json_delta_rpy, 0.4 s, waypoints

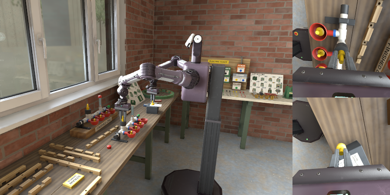R 434 -223 150, 0 0 -100, 96 -28 0, 11. L 525 264 134, 0 -1 -100, 100 -2 0, 20. Base. Camera -55 1563 692, 29 -92 -27, -95 -30 2

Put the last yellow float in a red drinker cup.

{"right": {"position": {"x": 0.5, "y": 0.7, "z": 0.1}, "rotation": {"roll": 0.4, "pitch": 0.5, "yaw": 0.4}, "grip": 0.00}, "left": {"position": {"x": 1.9, "y": 0.6, "z": 0.0}, "rotation": {"roll": -0.1, "pitch": 0.0, "yaw": 0.2}, "grip": 0.34}, "base": {"forward": 0.0, "left": 0.7, "turn_left": 0.0}}
